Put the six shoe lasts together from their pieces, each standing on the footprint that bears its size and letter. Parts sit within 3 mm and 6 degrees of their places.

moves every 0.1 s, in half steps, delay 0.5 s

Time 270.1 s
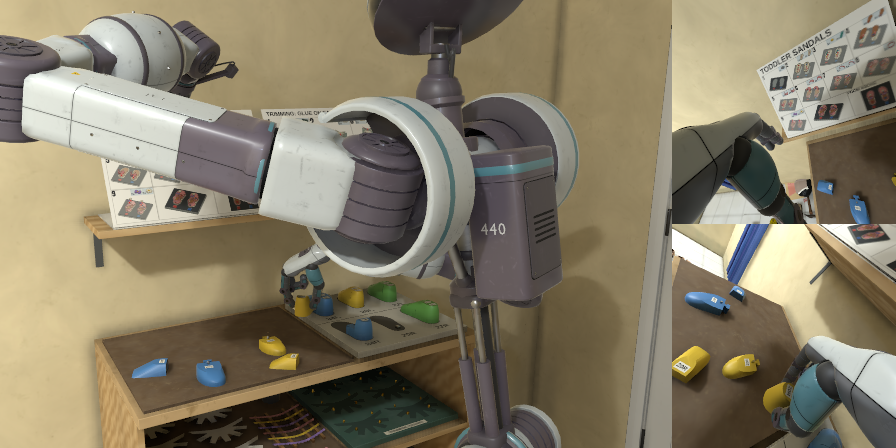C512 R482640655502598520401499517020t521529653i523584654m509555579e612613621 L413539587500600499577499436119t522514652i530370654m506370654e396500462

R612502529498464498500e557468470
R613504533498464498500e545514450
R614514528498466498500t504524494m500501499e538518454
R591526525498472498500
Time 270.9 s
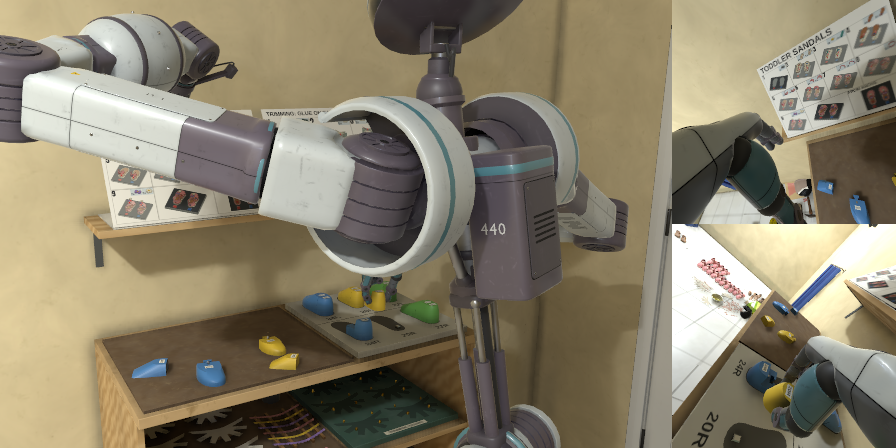C512 R529641666492598517407499463020t521529653i523584654m509555579e656580619 L413540587500600499577499436119t522514652i530370654m506370654e396500462

R500514500500500500500
hold
hold
hold
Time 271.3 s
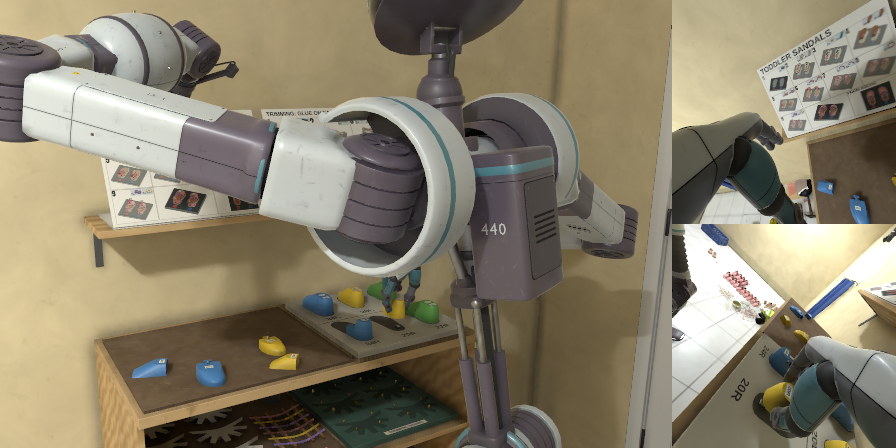C512 R543649669490598515413499450020t522529653i523584654m509556578e659582614 L414539587500600499577499436119t522514652i530370654m506370654e396500462

hold
hold
R500502500502500500500
R502504500504498499500
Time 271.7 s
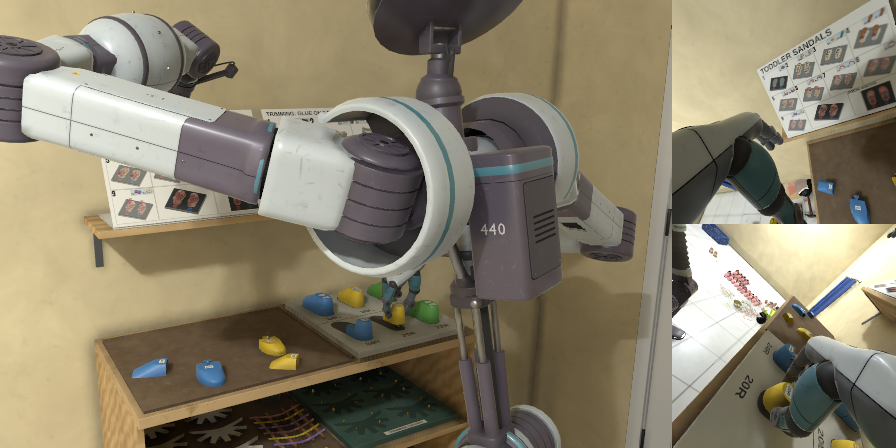C512 R543652669490598515413499450020t522529653i523584654m509556578e658584613 L413539587500600499577499436119t522514652i530370654m506370654e396500462

R502506500504498499500
R500506500
R500508500
R500506500
R500506500
R500506500
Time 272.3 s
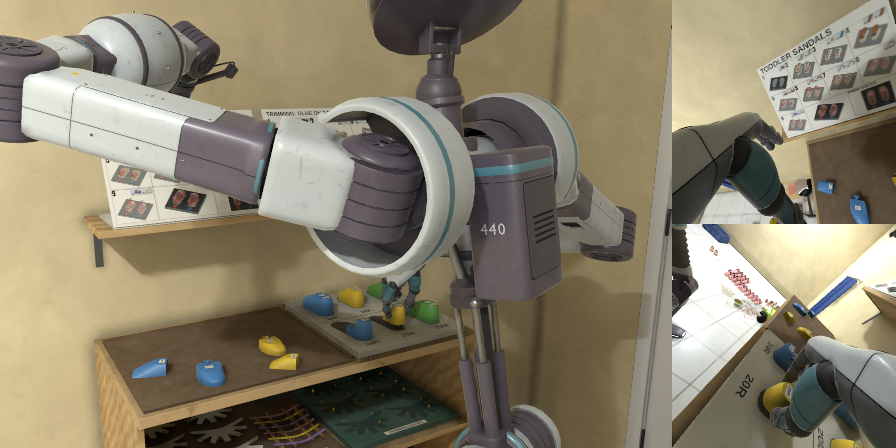C512 R543652669490598516414500450020t522529653i523584654m509556578e658584613 L413539587500600499577499436119t522514652i530370654m506370654e396500462

R500506500
R500508500
R500510500
R500510500
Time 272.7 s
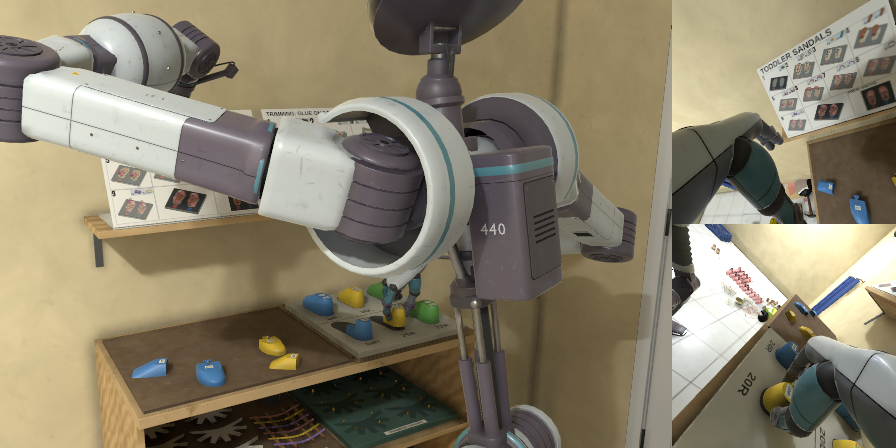C512 R543654669490598517414500449020t522529653i523584654m509556578e658584613 L413539587500600499577499436119t522514652i530370654m506370654e396500462

hold
hold
hold
R500502500t502518496i502482496
